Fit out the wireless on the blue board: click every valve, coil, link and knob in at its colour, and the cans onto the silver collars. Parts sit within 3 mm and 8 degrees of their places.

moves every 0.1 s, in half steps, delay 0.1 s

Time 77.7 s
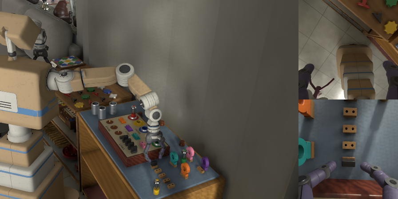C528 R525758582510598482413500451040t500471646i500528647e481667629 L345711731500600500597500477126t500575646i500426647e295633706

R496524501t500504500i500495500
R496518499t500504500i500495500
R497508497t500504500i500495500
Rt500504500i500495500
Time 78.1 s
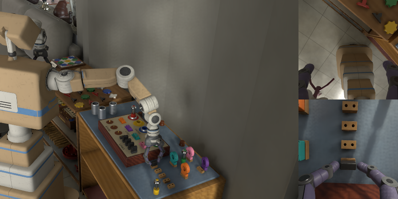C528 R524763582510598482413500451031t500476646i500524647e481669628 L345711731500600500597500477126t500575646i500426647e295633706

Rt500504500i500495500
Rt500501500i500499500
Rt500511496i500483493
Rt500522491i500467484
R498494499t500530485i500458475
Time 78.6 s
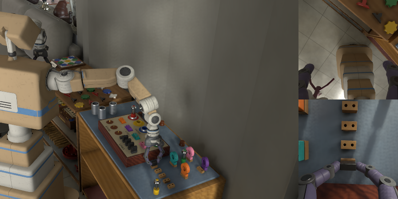C528 R524763582510598482413500451025t500478646i500520646e481669628 L345711731500600500597500477126t500575646i500426647e295633706

R498478499i500460476
R496458501t500530485i500459476
R490434505
R480418515t500529486
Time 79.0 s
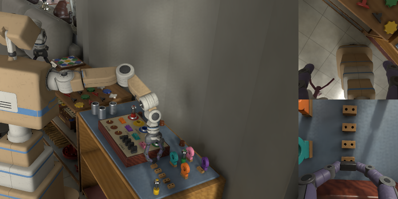C528 R524757582510598482413500451023t500480645i500519646e481667630 L345711731500600500597500477126t500575646i500426647e295633706

R460422531
R440432550
R428448561
R419458566
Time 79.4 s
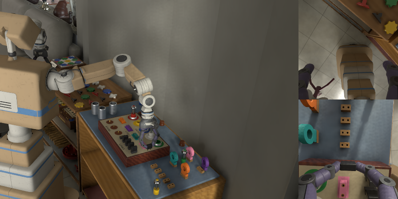C528 R513740593511598482413501451023t500480645i500519646e475658647 L345711731500600500597500477126t500575646i500426647e295633706

R419466568501500503500e448474582
R419470568e443480578
R417476568e437488576
R419486568501502503500
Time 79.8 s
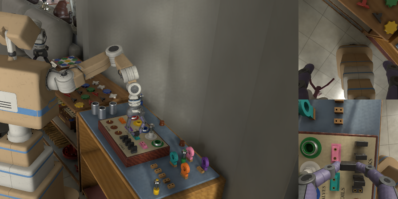C528 R498734606511598482413501451023t500480645i500519646e466654661 L345711731500600500597500477126t500575646i500426647e295633706

R423504563
R432524554
R453538535
R476538515
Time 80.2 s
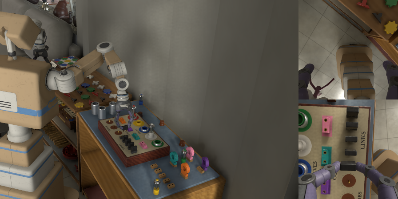C528 R483737620511598482412501452023t500480645i500519646e452655676 L345711731500600500597500477126t500575646i500426647e295633706

R490524505
R496506501501500503500
hold
hold
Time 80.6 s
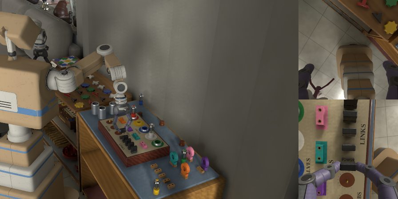C528 R481742621509598483412500452023t500480645i500519646e451659678 L345711731500600500597500477126t500575646i500426647e295633706

R496506499
R496516499
R498520499
R499520497
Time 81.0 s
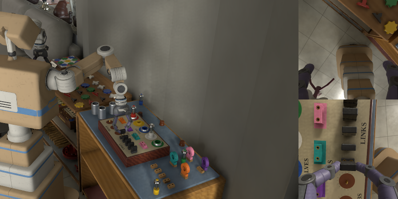C528 R481744621509598483412500452023t500480645i500519646e451660678 L345711731500600500597500477126t500575646i500426647e295633706

R499524497
R497524497
R499522497
R499528497
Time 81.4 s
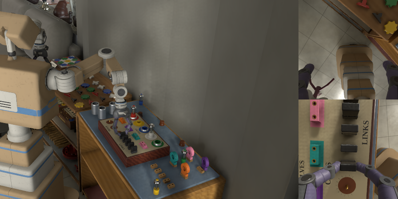C528 R481749621510598482412500452023t500480645i500519645e453665678 L345711731500600500597500477126t500575646i500426647e295633706

R498526499
R499510497
hold
hold
R496518499500500500500
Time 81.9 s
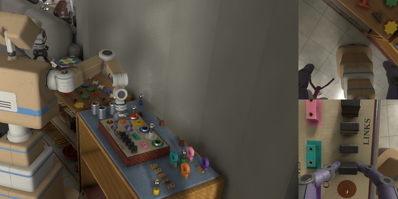C528 R481751621509598483412500452023t500480645i500519645e453667678 L345711731500600500597500477126t500575646i500426647e296633706

R496528499
R496528499
hold
hold
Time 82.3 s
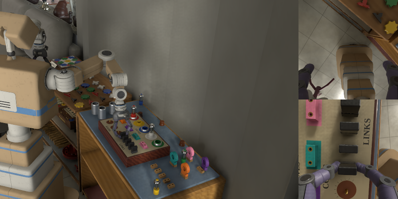C528 R481752621511598482412501452023t500479645i500518644e453668678 L344711731500600500597500477126t500575646i500426647e296633706

R496510499
R496496499
R498492499
R496492499
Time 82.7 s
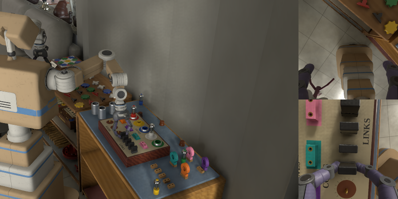C528 R481751621509598483412500452023t500479645i500518645e453666678 L345711731500600500597500477126t500575646i500426647e296633706

hold
hold
hold
hold
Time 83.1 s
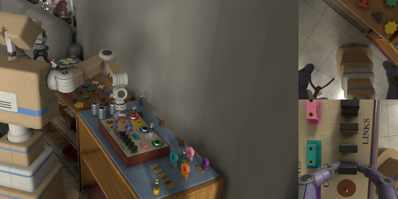C528 R481751621509598483412500452023t500479645i500519645e453666678 L345711731500600500597500477126t500575646i500426647e295633706

Rt500516494i500477491
R498498499t500499500i500499500
Rt500498500i500502500
R499490497t500498500i500502500
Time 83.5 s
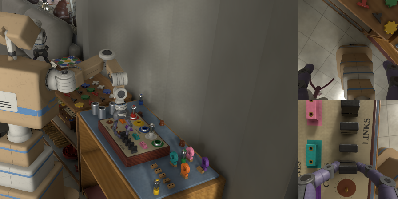C528 R481751621509598483412500452026t500477645i500520646e453666678 L345711731500600500597500477126t500575646i500426647e295633706

R498462499
R496438499
R496452499
hold
